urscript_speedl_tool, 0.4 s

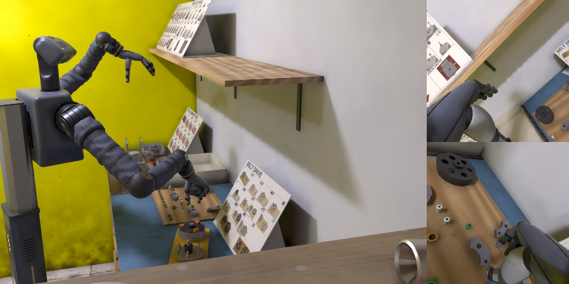R -91 731 1789, -10 99 -8, 77 13 62, 23, tips 15 20 125, 15 73 125, 6 43 74, -10 40 66, -22 39 59. L -332 235 2052, 23 97 10, -96 24 -12, 96, tips 15 12 123, 21 -106 124, 4 -106 125, -13 -107 122, -28 -104 102. Camera 1609, 0 26 97, 100 1 0

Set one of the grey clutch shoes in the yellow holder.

speedl(in_tool([0.024, 0.024, 0.027, 0.06, 0.11, 0.75]), a=5) # right
rq_move(193) # right
set_thumb([0.000, 0.000, 0.000]) # right
set_index([0.000, 0.000, 0.000]) # right
set_middle([0.000, 0.000, 0.000]) # right
set_ring([0.000, 0.000, 0.000]) # right
set_little([0.000, 0.000, 0.000]) # right
speedl(in_tool([0.000, 0.000, 0.000, 0.00, 0.00, 0.00]), a=5) # left
rq_move(0) # left
set_thumb([0.000, 0.000, 0.000]) # left
set_index([0.000, 0.000, 0.000]) # left
set_middle([0.000, 0.000, 0.000]) # left
set_ring([0.000, 0.000, 0.000]) # left
set_little([0.000, 0.000, 0.000]) # left
